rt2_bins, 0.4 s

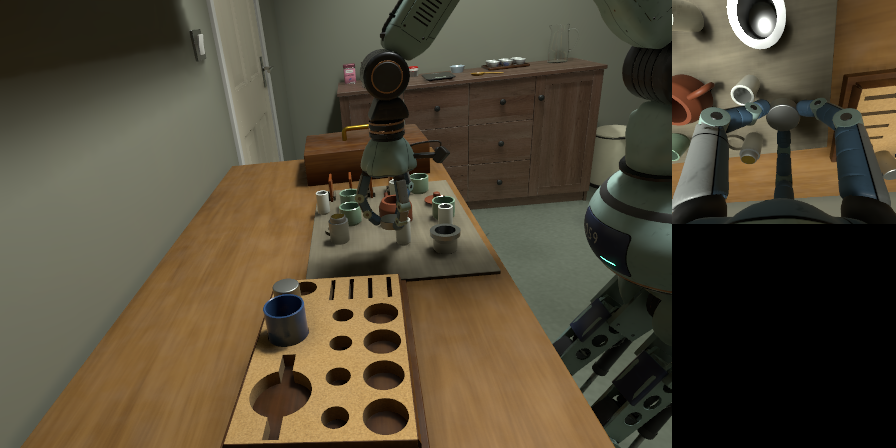R 448 12 89, 1 0 -100, 66 76 1, 35, tips 0 -26 146, 22 12 146, -22 13 146. Base. Camera 520 782 437, 3 -91 -41, -99 1 -11

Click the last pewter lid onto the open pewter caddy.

0 176 86 146 126 123 136 219 128 128 128 128 128 128 127 129 128 128 128 128
